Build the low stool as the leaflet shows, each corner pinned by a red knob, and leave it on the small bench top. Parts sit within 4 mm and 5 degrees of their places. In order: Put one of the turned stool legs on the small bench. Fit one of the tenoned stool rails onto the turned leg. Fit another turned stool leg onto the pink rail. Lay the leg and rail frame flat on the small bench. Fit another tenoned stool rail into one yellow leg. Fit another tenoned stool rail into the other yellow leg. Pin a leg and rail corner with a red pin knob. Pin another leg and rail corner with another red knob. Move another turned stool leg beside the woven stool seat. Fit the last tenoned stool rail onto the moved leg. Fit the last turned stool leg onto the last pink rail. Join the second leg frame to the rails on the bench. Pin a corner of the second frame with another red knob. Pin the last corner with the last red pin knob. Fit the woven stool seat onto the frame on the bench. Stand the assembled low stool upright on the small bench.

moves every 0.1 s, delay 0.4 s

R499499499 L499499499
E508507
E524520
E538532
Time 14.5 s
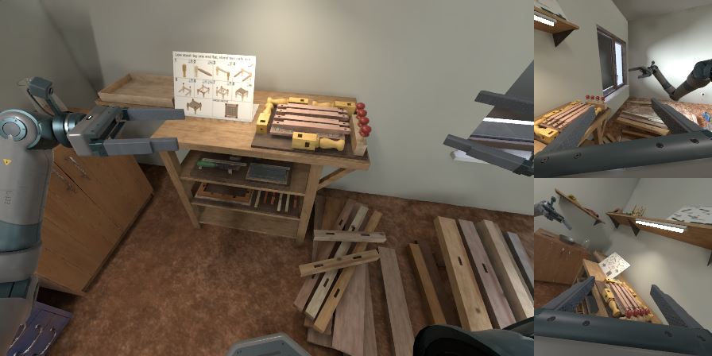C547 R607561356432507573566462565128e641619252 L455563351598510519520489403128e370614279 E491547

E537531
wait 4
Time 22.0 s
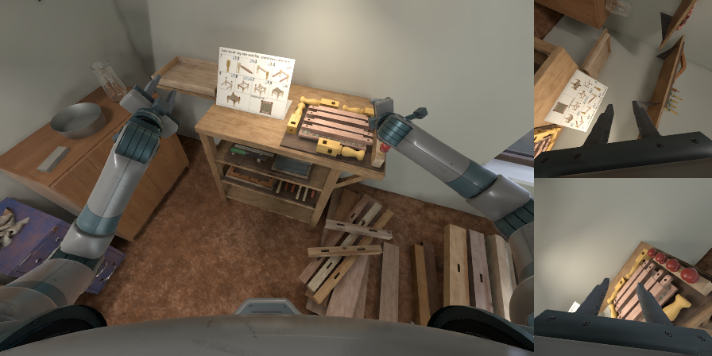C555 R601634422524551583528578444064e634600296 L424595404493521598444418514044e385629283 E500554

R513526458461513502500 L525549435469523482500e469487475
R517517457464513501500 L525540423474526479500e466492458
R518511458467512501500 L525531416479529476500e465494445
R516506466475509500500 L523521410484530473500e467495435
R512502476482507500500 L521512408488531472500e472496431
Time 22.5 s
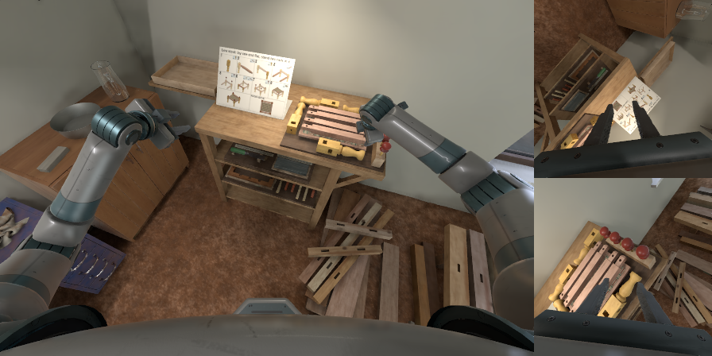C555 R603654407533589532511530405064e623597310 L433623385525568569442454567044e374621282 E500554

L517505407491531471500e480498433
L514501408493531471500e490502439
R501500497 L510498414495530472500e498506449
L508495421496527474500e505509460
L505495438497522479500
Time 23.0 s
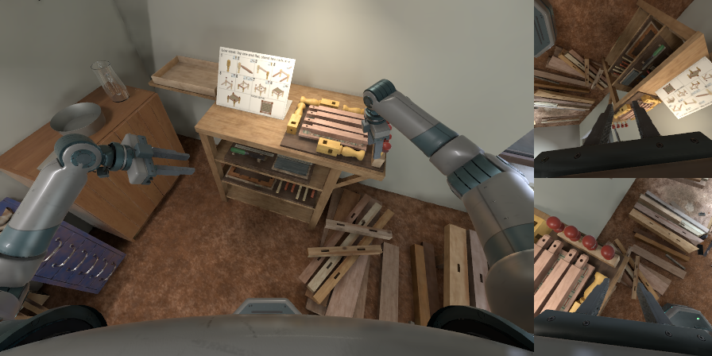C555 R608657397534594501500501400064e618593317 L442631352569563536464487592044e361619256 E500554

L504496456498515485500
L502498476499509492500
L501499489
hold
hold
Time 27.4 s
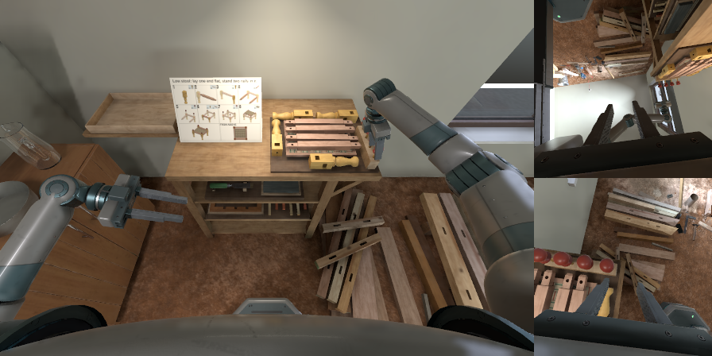C555 R608656397534594500500500400064e617593321 L445630320594534499501500600044e361622242 E500554

B556504500
B554504501
B551505500
B549504500
R500498498500500500500 B545504500
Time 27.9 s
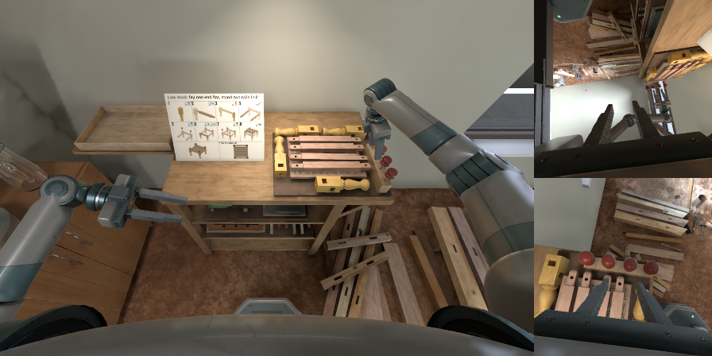C555 R608656396534594500500500400064e617593320 L445630319594534499501500600044e362622241 E500554

B541503500
R501499498 B537503500
B532503500
B527502500
B521502500
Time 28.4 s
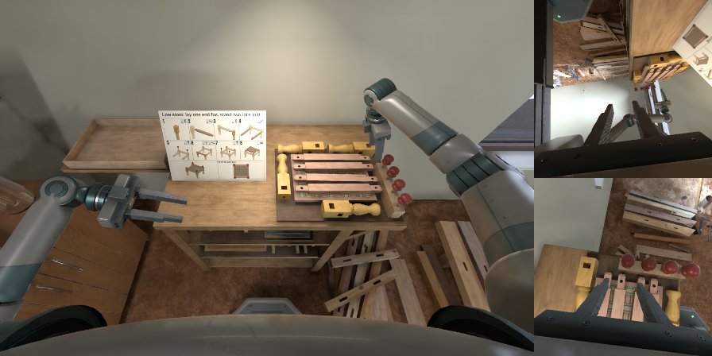C555 R608657396534594500500500400064e618593318 L445630319594534499501500600044e362622239 E500554

B515501500
B509501500
B504500500
hold
hold
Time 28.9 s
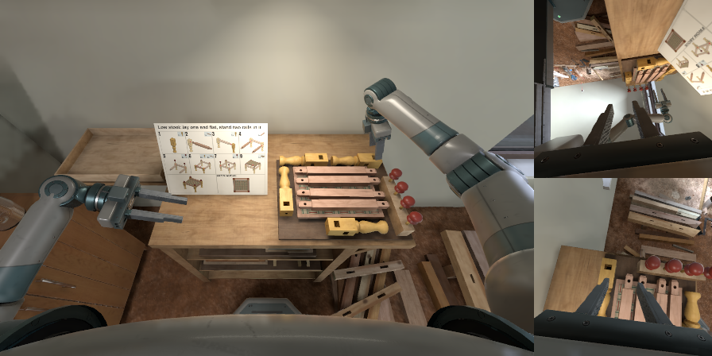C555 R608657396534594500500500400064e618593317 L445630318594534499501500600044e362622237 E500554

hold
hold
R500506506501499501500 L498509501
R499513512501498502500 L497517501
R496524519 L496521500
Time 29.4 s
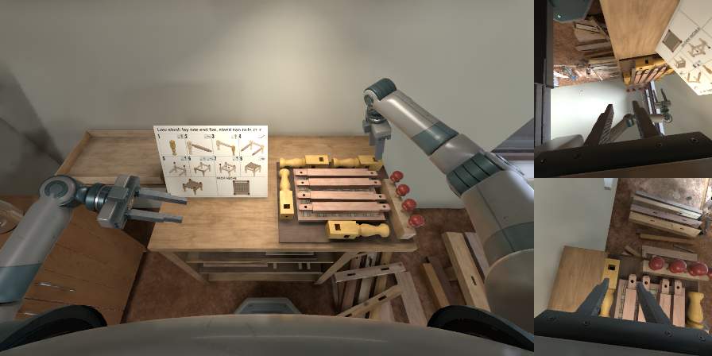C555 R608656396534594500500500400064e617593317 L445630319594534499501500600044e362622238 E500554

R492531525500499500500 L495520501
R491535525500501499500 L496513500
R493533521500501498500 L497507500500499500500
R497526512
R501519505
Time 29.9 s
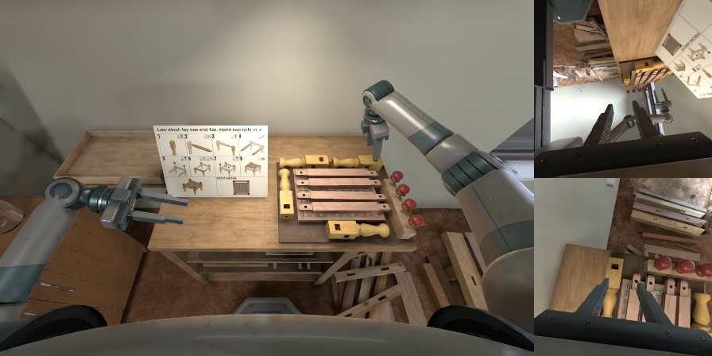C555 R607663402533595500501500400064e611595321 L443636320594534499501500600044e363624237 E500554

R503510500
hold
hold
hold
R500499499500501500500
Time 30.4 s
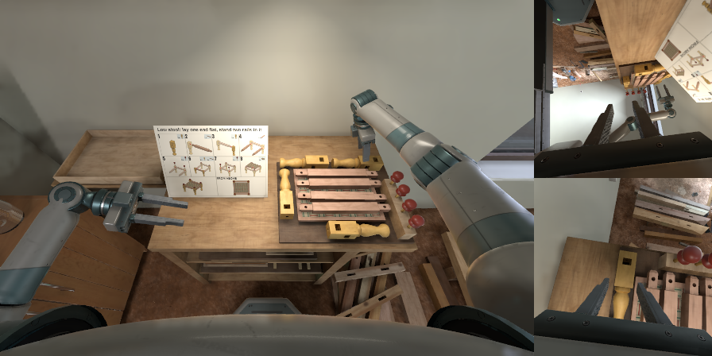C555 R606674407534594500500500400064e601596325 L443638320594534500500500600044e364624236 E500554

hold
L501499499
hold
hold
R504505497
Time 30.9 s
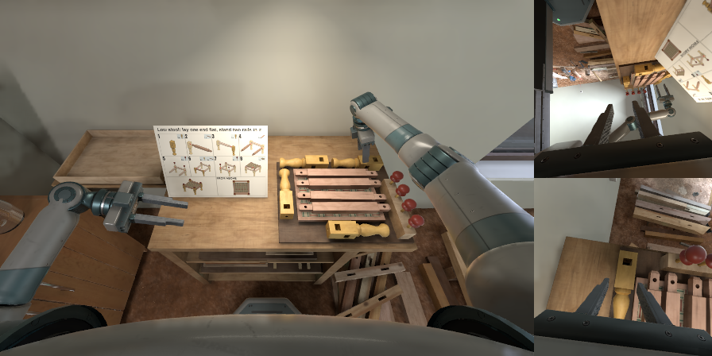C555 R606675408534594500500500400064e601596325 L443638320594534500500500600044e364624236 E500554

R507512496
R510520495
R510523496
R509521497
R507516498
R504509498
hold
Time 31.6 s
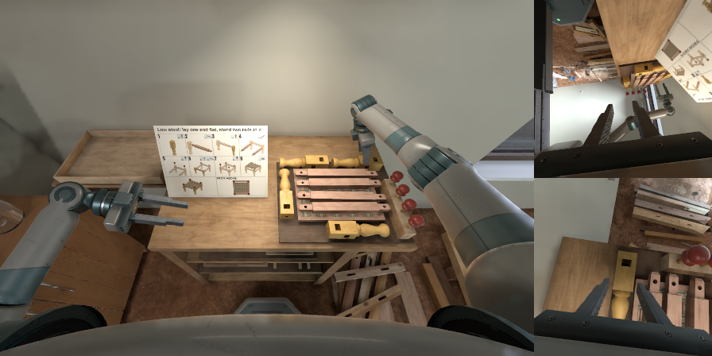C555 R608679407534594499499500400064e600598325 L443638320594534500500500600044e364625236 E500554

hold
R501499499501500500460
R501499499501500500460
R501499499500500500460
R501499499500500500490
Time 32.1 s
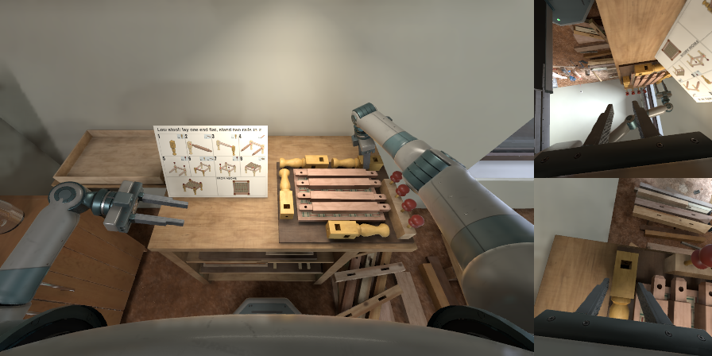C555 R610685406534594499499500400064e598599325 L443638320594534500500500600044e364625236 E500554

R501499499500500500490
R501499499501500500490
hold
hold
hold
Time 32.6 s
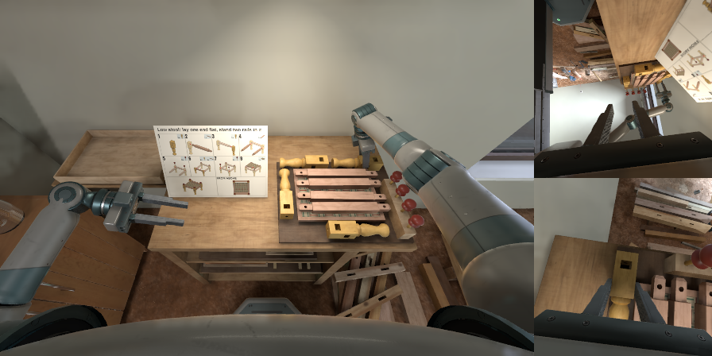C555 R611685407534594500499500400050e598599325 L443638320594534500500500600044e364625236 E500554

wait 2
R500486499
R500471498
R498452498500501501500
R492440496501503502500
R476436490504509504500
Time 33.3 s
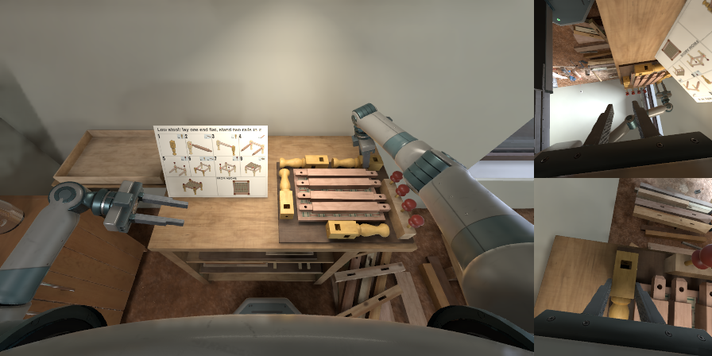C555 R611684406534594500499500400050e599599324 L443638320594534500500500600044e364625236 E500554

R458439483507515506500
R443446476508520510500e512499494
R434453470506524513500
R429466463501526518500e501504497
R427479458496528522500e503499499
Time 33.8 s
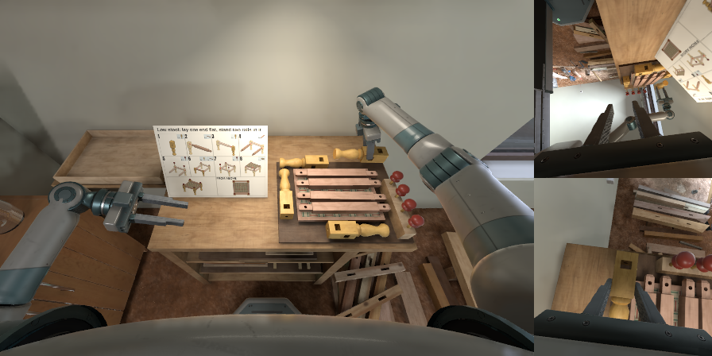C555 R604662404531595502491505401050e609595322 L443638320594534500500500600044e364624236 E500554

R429492455491531522500e504495501
R432500455488534519500e502493503
R435504456487536512500e497492506
R436504458487538505500e492490510
R436502460488539498500e486487515
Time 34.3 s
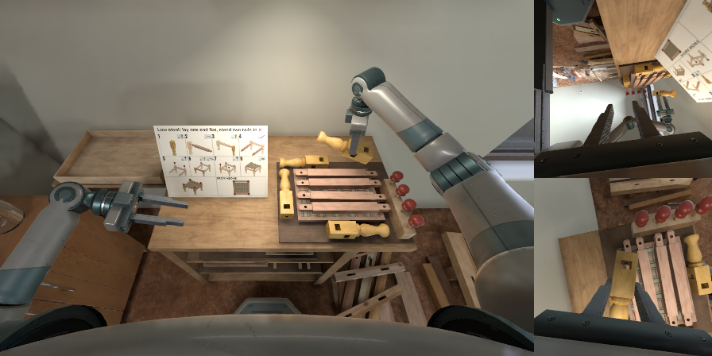C555 R578650392511599498458503409050e612596319 L443638320594534500500500600044e364625236 E500554

R435501461489539494500e478488519
R434503459489538490500e469492521
R433505458489537488500e463492522
R436508459490533487500e457497521
R442508463491529488500e458498518
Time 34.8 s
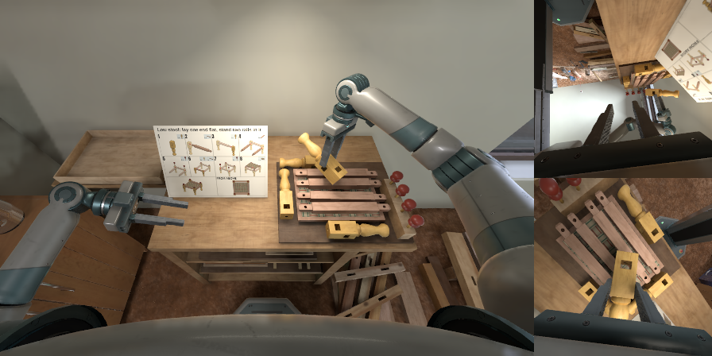C555 R549651374494598480415485449050e609592323 L443638320594534500500500600044e364625236 E500554

R456507471493522491500e466496515
R471504480495515494500e476496510
R485502489
hold
hold
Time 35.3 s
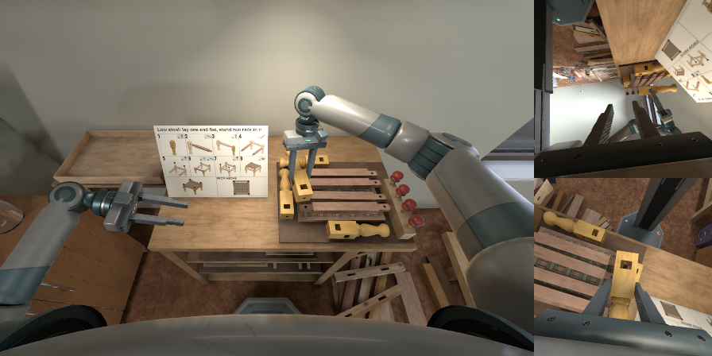C555 R525654359500595469401496490050e594590331 L443638320594534500500500600044e364625236 E500554

hold
hold
B499501500
B492505500
B480513500
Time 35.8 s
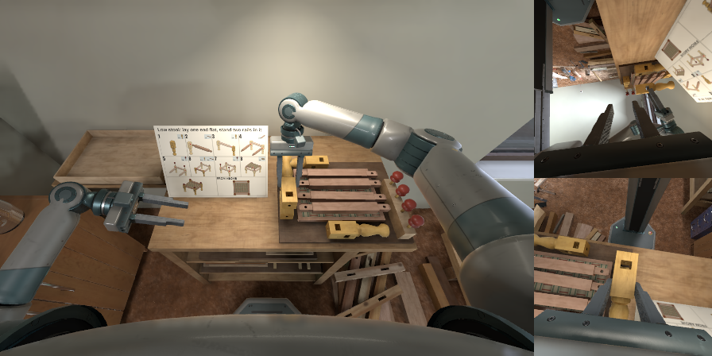C555 R519656356500594466400500500050e591590332 L443638320594534500500500600044e364625236 E500554

B468522500
R498495493501500499500 B460528501
B458529501
R498498498 B462526501
B471520500
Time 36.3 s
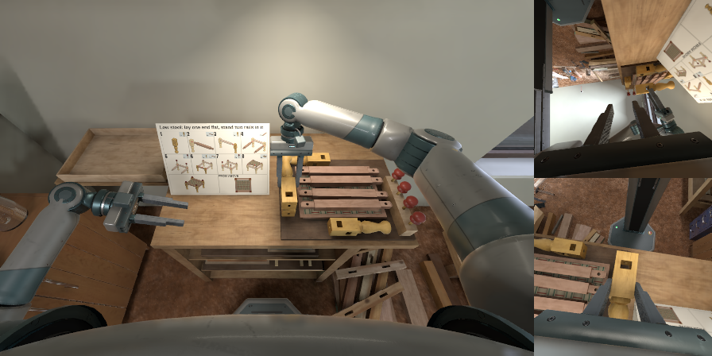C555 R519656354499594465400499500050e591590332 L442638319594535500500500600044e364624236 E500554

B484511500
hold
hold
hold
hold
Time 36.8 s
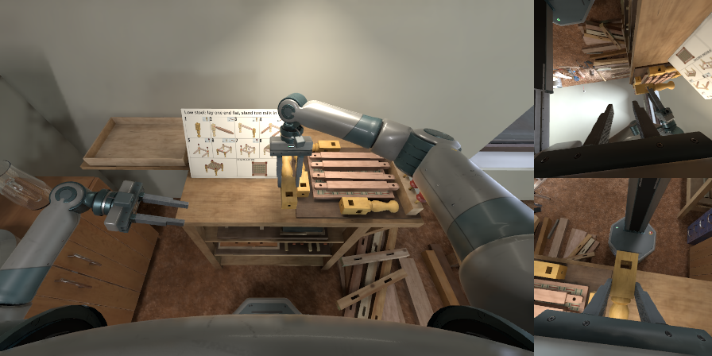C554 R521655357501594466400501500050e593590335 L444638321594534500500500600044e367625240 E500554

hold
hold
hold
hold
hold
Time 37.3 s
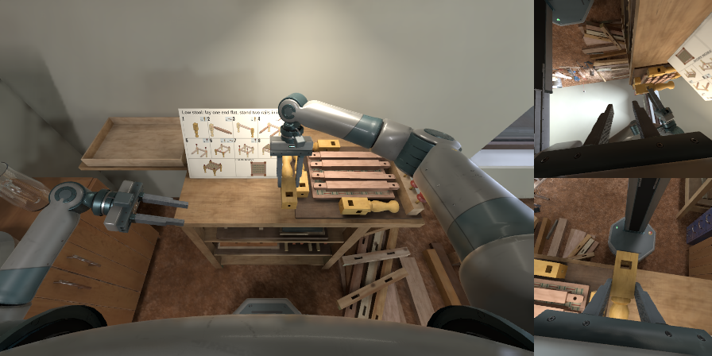C555 R519656355500594466400500500050e591590332 L443638320594534500500500600044e364625236 E500554

hold
hold
hold
R493509499501500503500
R485521499502501506500
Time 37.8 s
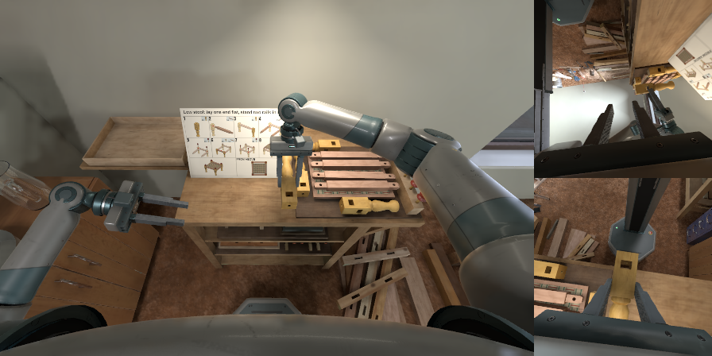C555 R519656356500594466400500500050e591590332 L443638320594534500500500600044e364625236 E500554

R474538498501501505500
R467549496500501502500
R467551497499500498500
R472547498500500496500
R483540499500500496500
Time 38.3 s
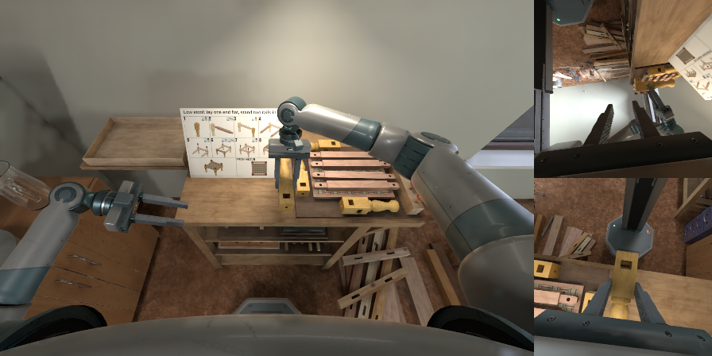C555 R514664356496594467400496501050e589594331 L443638320594534500500500600044e364625237 E500554

R493535499
R499529499
R502523499
R501513499
hold
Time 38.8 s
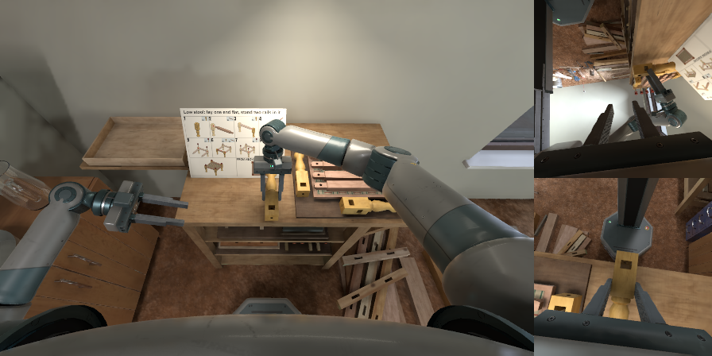C555 R505683355500594465400500501050e574602330 L443638320594534500500500600044e365625236 E500554

R500501499
hold
hold
hold
R501499499500500500518
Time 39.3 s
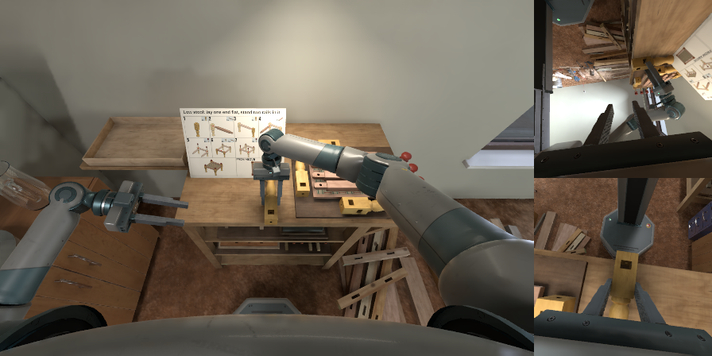C555 R505688355500594465400500501050e572605329 L443638320594534500500500600044e365625236 E500554

hold
hold
hold
R501492502
R501481506e501488506
R506466513501497503500e508480511
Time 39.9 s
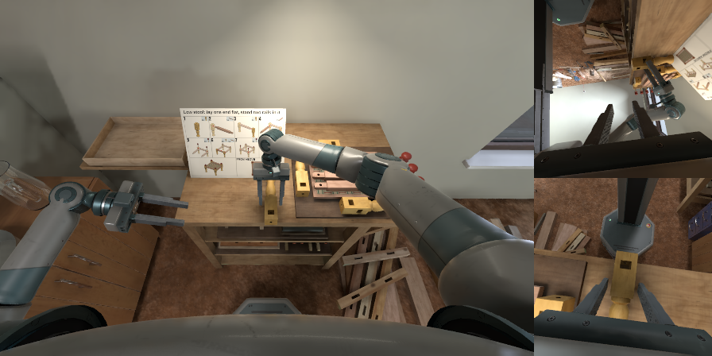C555 R505688355500594465400500501068e571605329 L443638320594534500500500600044e364625237 E500554

R513455519503492506500
R524452524505484512500
R533456526507477517500
R541463525508471521470
R543467523509468522500
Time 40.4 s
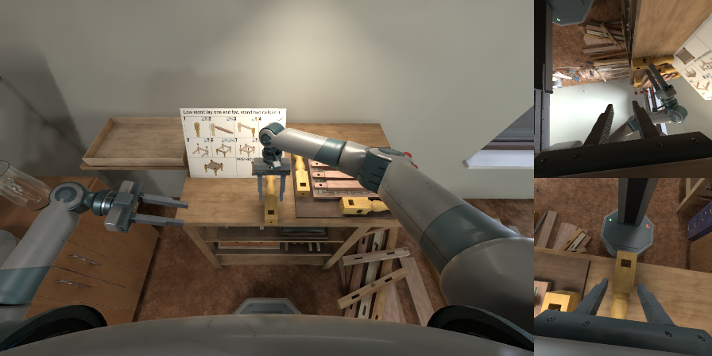C555 R506679359499594467400498498068e575600331 L443638320594534500500500600044e365625237 E500554

R544470519510466520500
R543473516510465518500
R543478515511464516500
R544484515512464514500
R547491518515464512500e534489488
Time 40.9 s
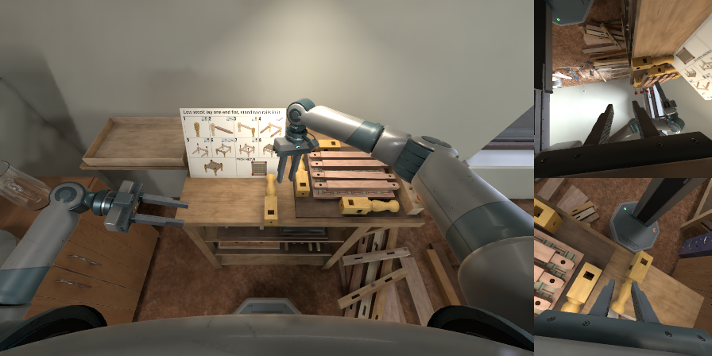C555 R521664370484595474413474458038e595592330 L443638320594534500500500600044e364625236 E500554

R550499521518465510500e534491485
R552507523521466508500
R552515522523466506500
R546521519522469504500
R537527514519473502500
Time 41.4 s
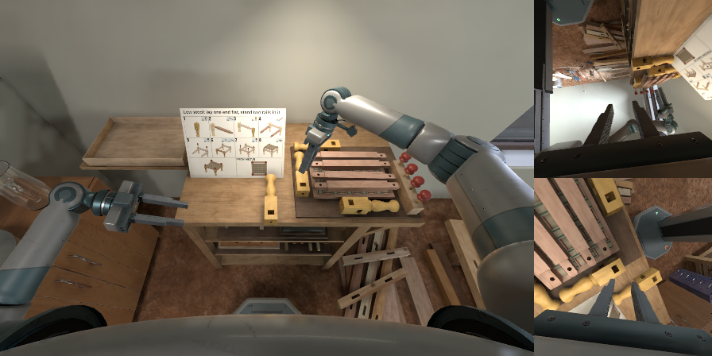C555 R540658377476595482452472417038e611588324 L443638320594534500500500600044e364625236 E500554

R525527509513481501500
R512523505508489500500
R504515501
R500508500
hold
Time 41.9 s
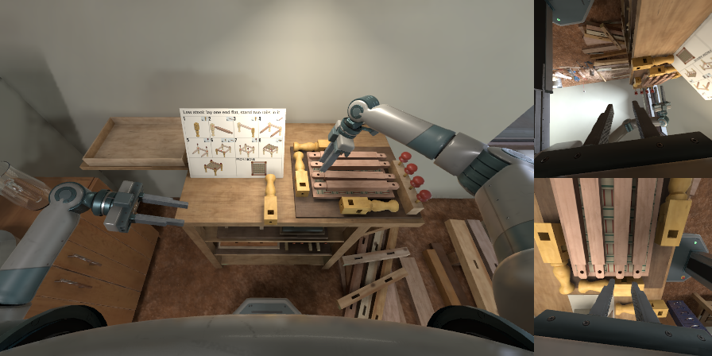C555 R557667385474597499493497400038e622590316 L443638320594534500500500600044e364625237 E500554

hold
hold
R498508499
R496517499
R493527499
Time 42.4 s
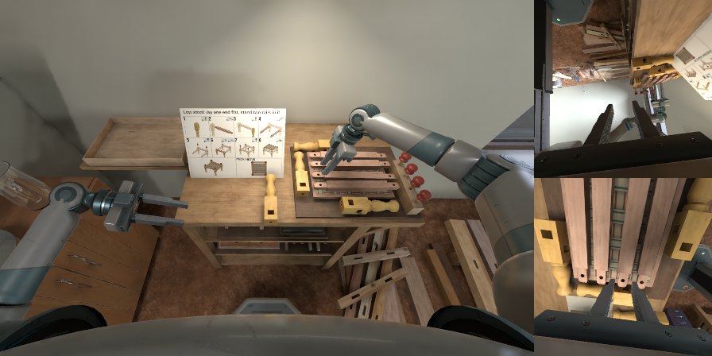C555 R558671386474597501497500400038e622592315 L443638320594534500500500600044e364625237 E500554

R492530500
R492529500
R494524499
R496515499
hold
hold
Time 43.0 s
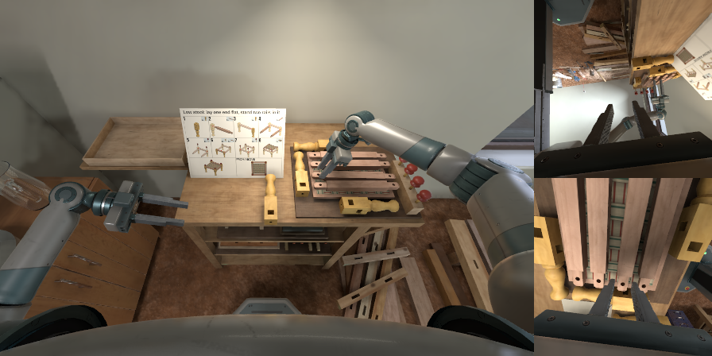C555 R556680386474597500497500400038e618597315 L443638320594534500500500600044e364625237 E500554

R501500499500500501462
R501499499
hold
hold
hold
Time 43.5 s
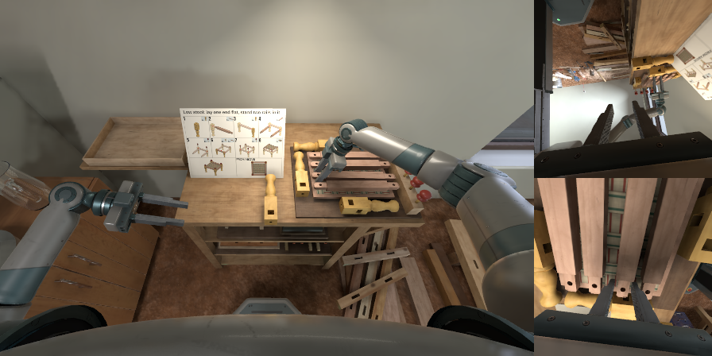C555 R555685386474597501497500400038e616599315 L443638320594534500500500600044e364625237 E500554

hold
R500498503
R500498506
R500498506
hold
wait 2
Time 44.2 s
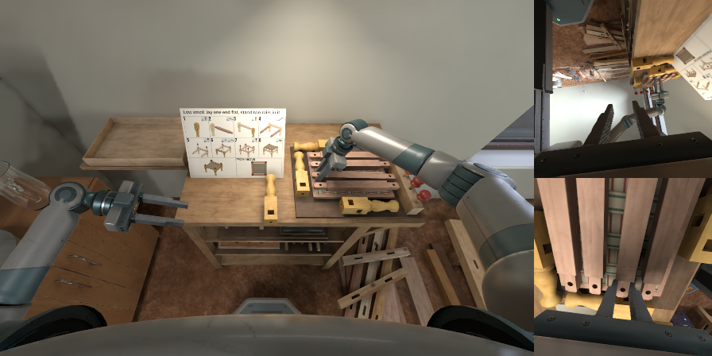C555 R555685387473596501497500400024e615599315 L443638320594534500500500600044e364625237 E500554

hold
R501499499500500499518
hold
hold
hold
R502493498
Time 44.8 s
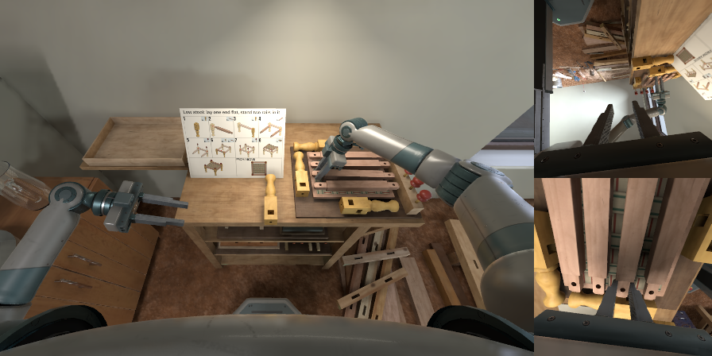C555 R555685388473596501497500400024e615599316 L443638320594534500500500600044e364625237 E500554

R505482498e508489501
R512468499
R522456499
R537454498
R554460497
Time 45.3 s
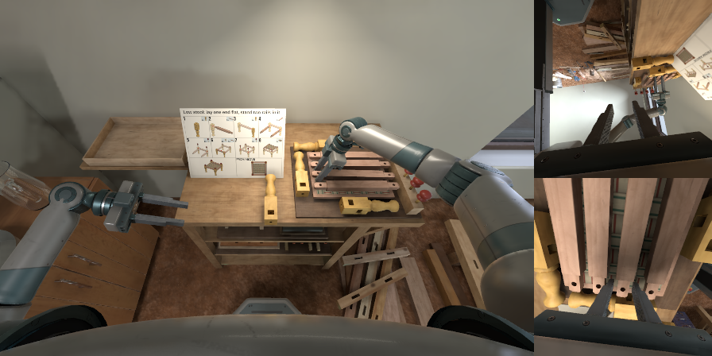C555 R555683388474597501497500400042e615598316 L443638320594534500500500600044e364625236 E500554

R568471496 L501499499
R576483496500500501500
R574494496e526488481
R564506496e518493485
R545513497
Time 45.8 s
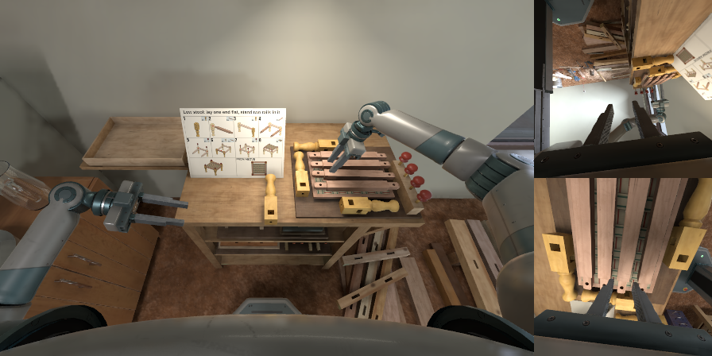C555 R572667387474597501496500400042e628588312 L443638320594534500500500600044e364625237 E500554

R524516498
R508513499
R500508499
hold
hold
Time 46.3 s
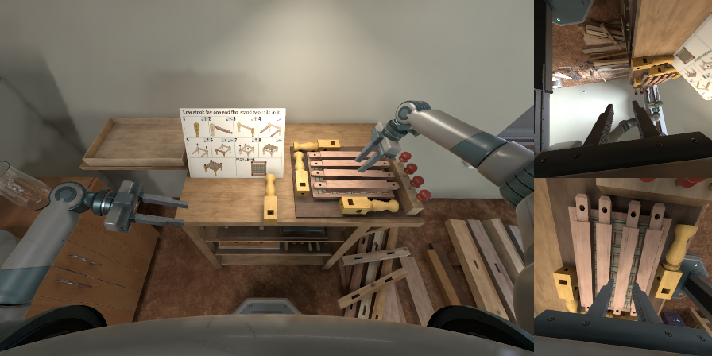C555 R595669386473596501496500400042e635586305 L443638320594534500500500600044e364625237 E500554

hold
R498508499
R495518500500500499500
R492527500
R491530500
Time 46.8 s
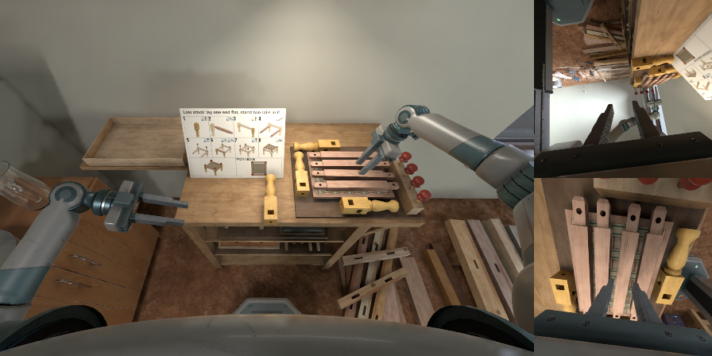C555 R595671386474596501496500400042e635587305 L443638320594534500500500600044e364625237 E500554

R492528499
R494523499
R496514499
hold
hold
